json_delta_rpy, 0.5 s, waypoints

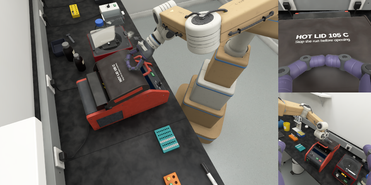R 263 -86 684, 19 96 -19, 97 -15 19, 126, tips 0 -74 146, 0 74 147. L 468 496 280, 53 54 -65, 73 -68 2, 0, tips 0 7 130, 0 -5 130. Camera 202 936 878, 23 -48 -85, -91 -42 -1

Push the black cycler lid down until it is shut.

{"right": {"position": {"x": -3.0, "y": -1.5, "z": 0.5}, "rotation": {"roll": 0.0, "pitch": -0.1, "yaw": 0.0}}, "left": {"position": {"x": -10.7, "y": -10.8, "z": -31.8}, "rotation": {"roll": -0.1, "pitch": 0.6, "yaw": 0.1}, "thumb": {"thumb_x": 0.0, "thumb_y": -1.9, "thumb_z": -0.9}, "index": {"index_x": 0.0, "index_y": 4.0, "index_z": -1.9}}}
